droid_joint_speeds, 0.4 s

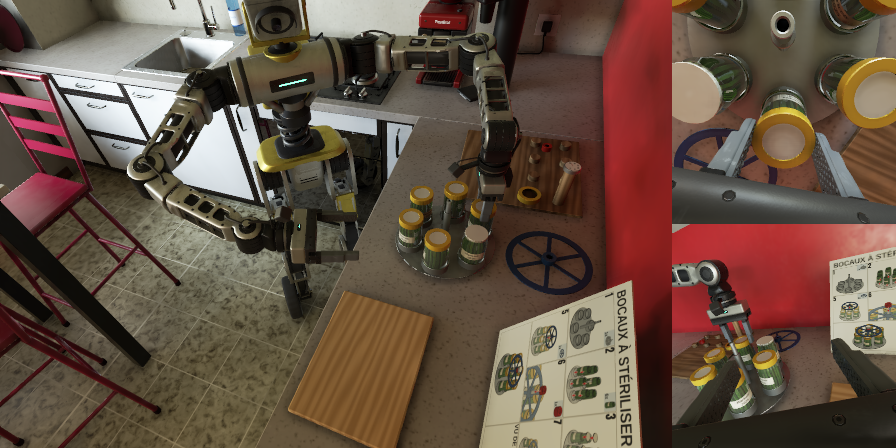R joints 80 35 -92 79 -3 30 -98, 573 9 1110, 27 96 -11, 96 -27 0, 95. L joints 99 55 -107 79 97 -81 -90, 505 361 999, 0 0 -100, -92 40 0, 58. Torso joints 474. Base. Camera 1106 -112 1725, -68 12 -73, 27 96 -10

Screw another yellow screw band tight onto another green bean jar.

[0.00, 0.00, 0.00, 0.00, 0.00, 0.00, 0.00, 0.14, 0.00, 0.00, 0.00, 0.00, 0.00, 0.00, 0.00, 0.33, 0.000, 0.000, 0.000, 0.000]
